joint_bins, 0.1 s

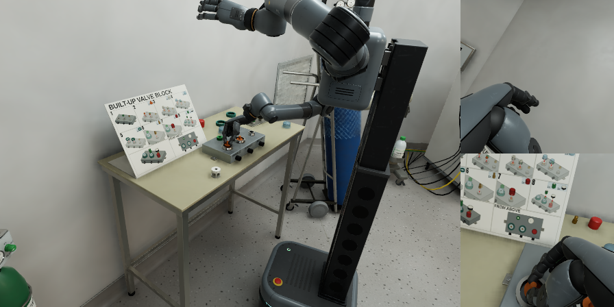R joints 8 13 -55 103 -13 -69 93, 473 62 926, 6 47 -88, 93 -34 -12, 0, tips 17 36 123, 24 57 125, 6 45 64, -14 43 56. L joints -31 103 63 142 -142 50 -31, 494 165 1439, 74 -64 -21, -67 -67 -33, 96, tips 17 13 122, 29 -106 123, 6 -107 125, -18 -107 121. Torso joints 801. Base. Camera 31 1163 1493, 32 -82 -47, -92 -39 5

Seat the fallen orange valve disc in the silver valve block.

128 128 128 127 128 129 128 0 128 128 128 128 128 128 128 128 128 128 128 128 128 128 128 128 128 128 128 255 128 128 128 128 128 128 128 128 128 128 128 128 128 128 128 128
